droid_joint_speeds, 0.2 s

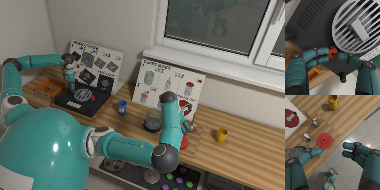R joints 99 138 -60 128 -86 76 -22, 380 -521 200, 33 -33 -88, -71 -70 0, 45, tips 0 -32 130, 12 31 131, -12 30 131. L joints 111 75 -73 102 -82 90 -86, 527 239 72, -1 0 -100, -75 -66 1, 17, tips 0 19 130, 12 -16 131, -12 -15 131. Torso joints 335. Base. Camera -462 -585 1043, 74 25 -63, 36 -93 6

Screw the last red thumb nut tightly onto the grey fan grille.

[0.00, 0.01, -0.01, 0.00, 0.00, -0.01, 0.00, 0.64, 0.000, 0.000, 0.000, 0.000, 0.000, 0.000, 0.000, 0.000, 0.000, -0.09, -0.04, 0.14, -0.02, -0.04, 0.10, -2.15, 0.98, 0.000, 0.000, 0.000, 0.000, 0.000, 0.000, 0.000, 0.000, 0.000, 0.001, 0.000, 0.000, 0.00]
